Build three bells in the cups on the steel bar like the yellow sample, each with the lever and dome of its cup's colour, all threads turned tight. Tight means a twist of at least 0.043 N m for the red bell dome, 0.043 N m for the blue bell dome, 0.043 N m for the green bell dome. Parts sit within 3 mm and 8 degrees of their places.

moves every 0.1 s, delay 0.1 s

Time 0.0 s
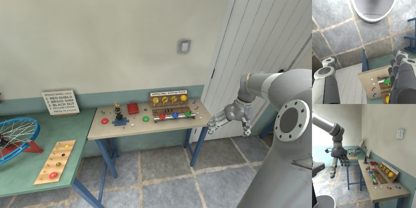C538 R595629358500600500402500522152t500408676i530590678m500590678r470590678e555529273

hold
B500500504
B501500513
B501500526
R499500501 B502500538
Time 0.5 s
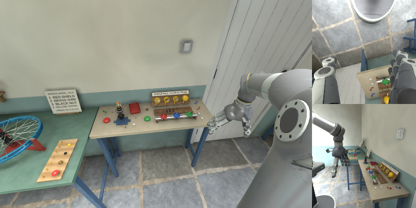C538 R595629358500600500402500522152t500408676i530590678m500590678r470590678e555530273

B503500549
R499500500 B503500558
R499500500 B503500566
B504500572
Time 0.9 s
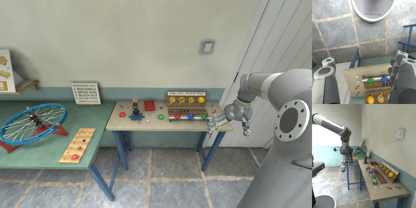C538 R595629358500600500402500522152t500408676i530590678m500590678r470590678e555529273

B504500575
B504500576
R499500500 B504500574
B504500571
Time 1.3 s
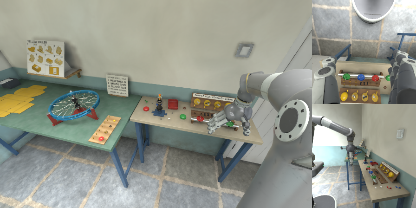C538 R595629358500600500402500522152t500408676i530590678m500590678r470590678e555529273

B503500566
B503500558
R501499499 B503500548
B502500538
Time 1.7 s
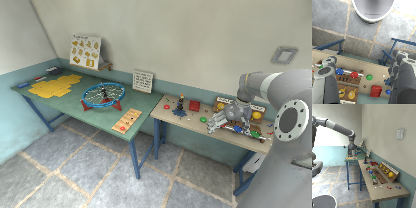C538 R595629358500600500402500522152t500408676i530590678m500590678r470590678e555529273

B501500526
R501500499 B501500513
R502500499 B504500501
B512500494
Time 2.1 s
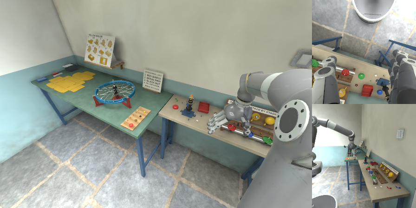C538 R595629358500600500402500522152t500408676i530590678m500590678r470590678e555529273

B523500489
B534500484
B544499480
R501501501 B552499476
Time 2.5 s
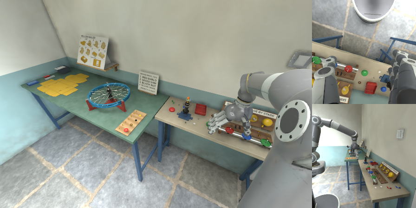C538 R595629358500600500402500522152t500408676i530590678m500590678r470590678e555529273

B559499475
B563499472
B565498470
B565498470
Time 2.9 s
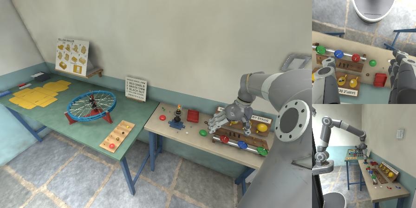C538 R595629358500600500402500522152t500408676i530590678m500590678r470590678e554529270

B562498473
B557499475
B551499478
B543499481
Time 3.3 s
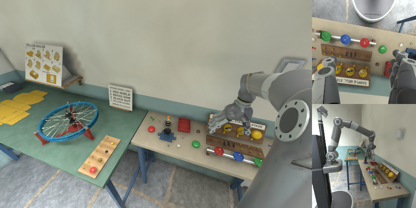C538 R595629358500600500402500522152t500408676i530590678m500590678r470590678e555530273

B534499485
R499499499 B523500490
B510500496
hold
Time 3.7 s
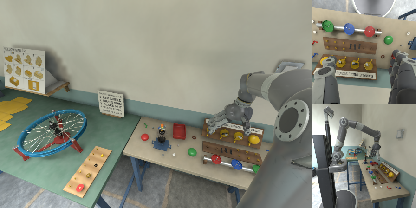C538 R595629358500600500402500522152t500408676i530590678m500590678r470590678e555530273

hold
hold
hold
hold
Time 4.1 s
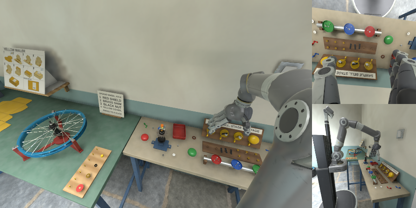C538 R595629358500600500402500522152t500408676i530590678m500590678r470590678e555529273

hold
Ri500504499r500504499
Ri500514494r500514494
Ri500522488r500522488
Ri500520488r500520488
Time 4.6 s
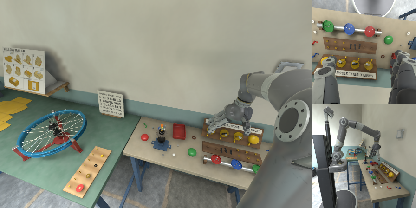C538 R595629358500600500402500522152t500408676i530603673m500590678r470603673e555529273

Ri500516489r500516489
Ri500513489r500513489
Ri500510492r500510492
hold
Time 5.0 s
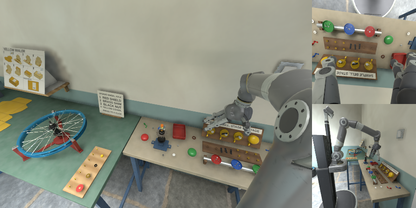C538 R595629358500600500402500522152t500407676i530620661m500590678r470620661e555529273

Rt500502500m500499500
R503500496500502500500t500510500m500490500
R507500492500504500500t500512500m500488500
R511500489500509500500t500511499m500489499
